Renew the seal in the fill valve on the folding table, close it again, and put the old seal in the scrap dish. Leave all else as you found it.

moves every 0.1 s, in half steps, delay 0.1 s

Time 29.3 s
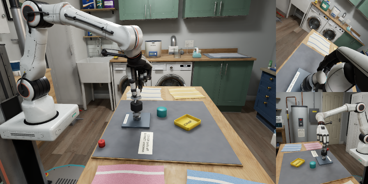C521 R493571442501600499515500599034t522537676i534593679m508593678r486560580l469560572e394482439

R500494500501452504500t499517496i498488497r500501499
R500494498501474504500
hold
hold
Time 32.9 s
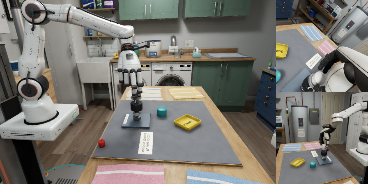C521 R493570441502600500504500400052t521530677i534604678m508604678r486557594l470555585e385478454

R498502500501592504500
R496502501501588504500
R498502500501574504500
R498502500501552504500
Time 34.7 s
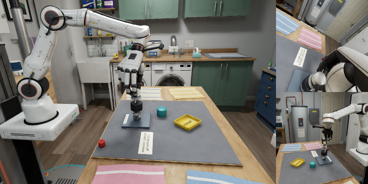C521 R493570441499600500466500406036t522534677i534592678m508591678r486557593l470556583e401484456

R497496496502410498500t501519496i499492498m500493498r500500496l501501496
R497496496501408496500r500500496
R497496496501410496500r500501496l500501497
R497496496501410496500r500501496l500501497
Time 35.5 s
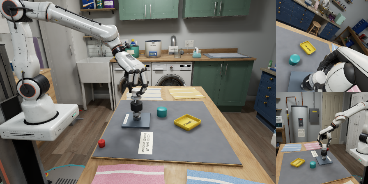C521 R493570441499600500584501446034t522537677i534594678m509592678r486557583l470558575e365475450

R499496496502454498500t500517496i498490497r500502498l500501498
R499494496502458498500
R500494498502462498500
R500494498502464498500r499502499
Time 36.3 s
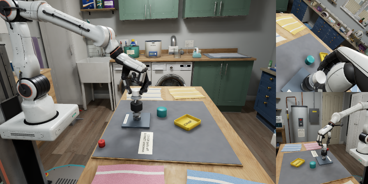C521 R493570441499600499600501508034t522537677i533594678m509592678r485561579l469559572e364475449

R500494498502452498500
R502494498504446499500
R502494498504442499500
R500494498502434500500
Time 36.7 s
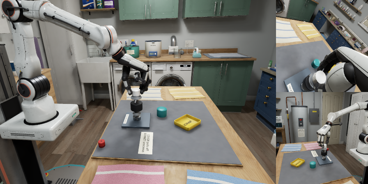C521 R493570441500600499592500539034t522537677i533594678m509592678r485561579l469559572e370476447

R500494500502426500500
R500494500502420500500
R500494500502416502500
R500494500502414502500
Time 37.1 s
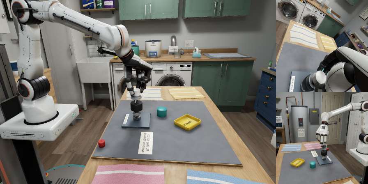C521 R493570441501600499554500584034t522537677i533594678m509592678r485561579l469559572e385479442

R498494500502414502500
R498494500502430502500t499517496m500492497
R498494500501452504500
R498494500501474504500
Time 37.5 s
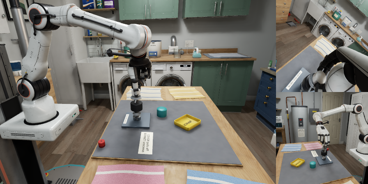C521 R493570442502600500495500600034t522537677i533594678m509592678r485561579l469559572e402486437

hold
Rt500514497i499491498m500493497
Rt500512497i499492498m500494497
Rt500510498i499494499m500494498
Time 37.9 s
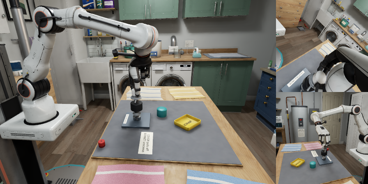C521 R493570442500600500484500599035t521537677i534594678m509592678r485561579l469559572e406488437

Rt500504499i500498499m500498499
R498496498500502500500t500500499i500501500m500501500
R498496498500508500500t500499500i500501500m500501500
R498496498500516500500t500499500i500502500m500502500
R498496500500538500500t500498500i500502500m500502500
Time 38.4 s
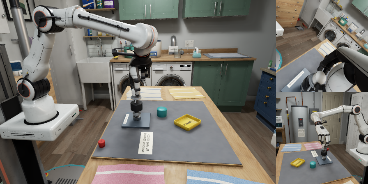C521 R493570441500600500488500599038t521535676i534596678m509594678r485561579l469559572e405487437

R498498498500560500500t500496500i500505500m500506500r500499501l500499501
R498498498500576498500t500494500i500506500m500508500r500498506l501498505
R497498496500586498500t500496500r500498505l500498504
R496496499500586498500r500498509l501498508
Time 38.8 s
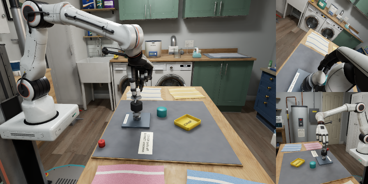C521 R493570441499600500536501593049t521531676i534602678m509601678r486559583l469558575e394482439

R498496498499582496500l501499505
R498498498499578496500r500500505l501500504
R496498499499570496500r500500503l501500502
R496498499498562498500r500500503l500500502
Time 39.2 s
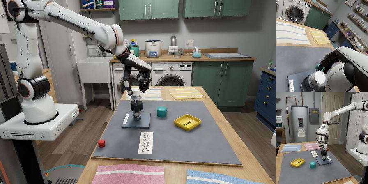C521 R493570441499600501583501556052t521530676i534603678m509603678r486558590l469556581e377477445

R496498501498556498500r500500503l500500502
R498498500498550498500r500500502l501500502
R498498500498544498500
R498498500498540498500l501499501
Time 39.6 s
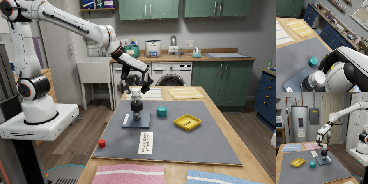C521 R493570441499600501598501522052t521529676i534603678m509603678r486558593l469556583e366476449

R498498500498538498500
R498500500498538500500
R498500500498536500500
R498500500498536500500
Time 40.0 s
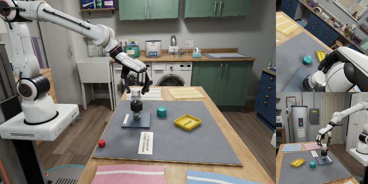C521 R493569441500600501599500488052t521529676i534603678m509603678r486557594l470555584e362475450

R498500500498540500500
R498500498498544502500
R498500498498550502500
R498502498498558500500
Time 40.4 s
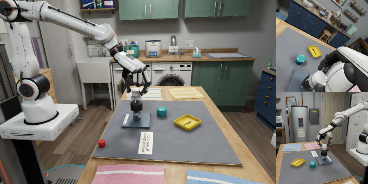C521 R493569441500600501592500462052t521529676i534603678m509603678r486557594l470555584e362475450

R498502500496568501500
R498500500496576503500
R498500500499586504500
R498502500499590504500
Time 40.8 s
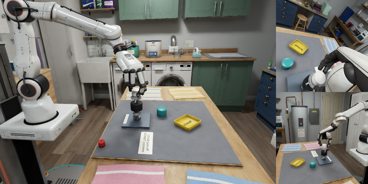C521 R493569441501600501555500417052t521529676i534603678m509603678r486557594l470555584e370476450

R498502500499590504500
R498502500499590504500
R498502500499592504500
R498502500499590504500
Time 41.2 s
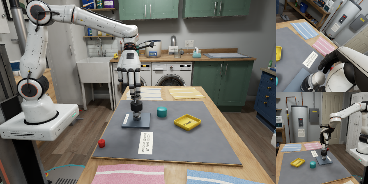C521 R493569441502600500489500401052t521529676i534603678m509603678r486557594l470555584e389480454

R498502500501590504500
R498502500501576504500
R498502500501556504500
R496502501502530502500
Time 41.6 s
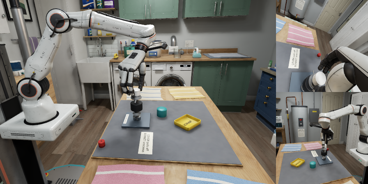C521 R493569441501600499434500425052t521529676i534603678m509603678r486557594l470555584e408488456

R496500499502510502500
hold
hold
R498500500
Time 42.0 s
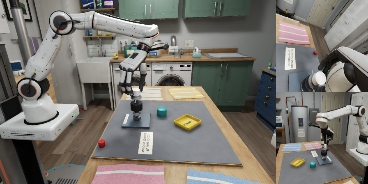C521 R493569441500600500427500431052t521529676i534603678m509603678r486557594l470555584e412491455

hold
Rt501504500i500496500m500496500
Rt501509500i500490500m500490500
R498500498500498500500t500512500i500488500m500488500
R498500498500490500500t500511500i500488500m500487500
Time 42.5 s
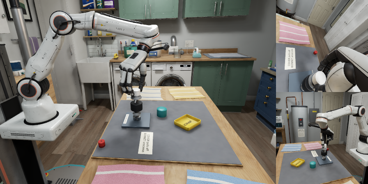C521 R493569441500600500428500431041t522534677i534596678m509597678r486557594l470555584e412491455

R498498498500476500500t500501500i500495500m500496500
R497498496500454500500t501509498i499496499m500498498r500500498l500500498
R497500496500434498500t501518495i498493497m500495496r500500496l501500496
R498498498500420498500t502524493i498491496m500492495r500500496l501501496
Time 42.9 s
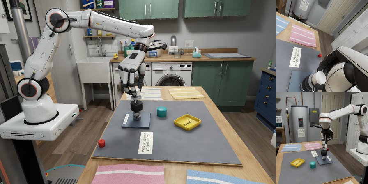C521 R493570441499600500448500415035t521535677i534592679m509592678r486557593l470555583e408488456

R497498496500410498500m500492497r500500496l501501496
R497496496500408498500t501524494i498487497m500490497r500500496l501501496
R497496496502408498500r500501496
R497496496502408498500r500501496l500501497
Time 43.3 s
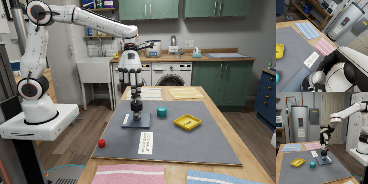C521 R493570441499600500513500401034t522537676i534593678m509592677r486557587l470557578e389480455

R497496496501410496500r500501496l500501497
R498496498501412496500
R498496498501416496500r500501496l500501497
R498496498501426496500
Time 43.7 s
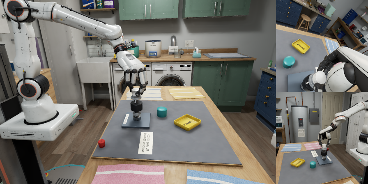C521 R493570441498600500572501431034t522537677i534593678m509591678r486558583l470558575e370476450

R498496498501438496500
R497496496502448498500r499502498l500501499
R497496496502454498500
R499496496502460498500
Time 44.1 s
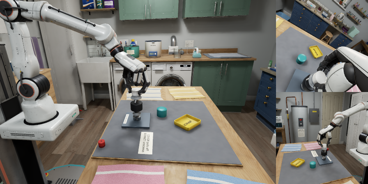C521 R493570441499600499595501470034t522537677i534593679m509592678r486560580l469559572e362475450

R499496496502462498500
R499494496502464498500
R499494496502464500500
R499496496502462500500
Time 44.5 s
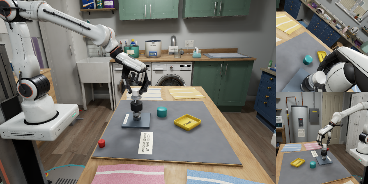C521 R493570441500600499600500499034t522537677i534593679m509592678r486560579l469560572e362475450

R499494496502460500500
R500494498502456500500
R500494498502452498500
R500494498502446498500
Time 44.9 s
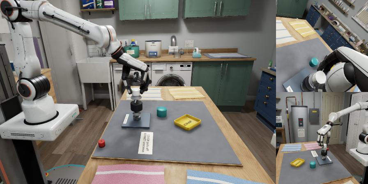C521 R493570441500600499595501531034t522537677i534593679m509592678r486560579l469560572e366476449

R500494498502440500500
R500494498502432502500
R500494498502424500500
R500494498502420500500
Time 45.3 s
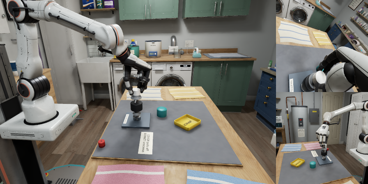C521 R493570442500600499569500572034t522537677i534593679m509592678r486560579l469560572e377477445

R500494498502416502500
R498494498502412502500
R498496500500414502500t499522494r500501500
R498496500500434502500
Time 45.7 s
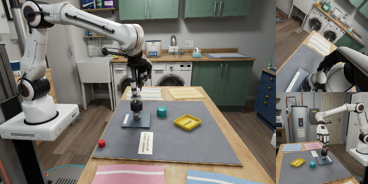C521 R493569441502600500512500599034t522537677i534593679m509592678r486560579l469560572e395482439

R500498500501458504500
R498492498501478504500
R498486500
R498476500t502522494m499489496
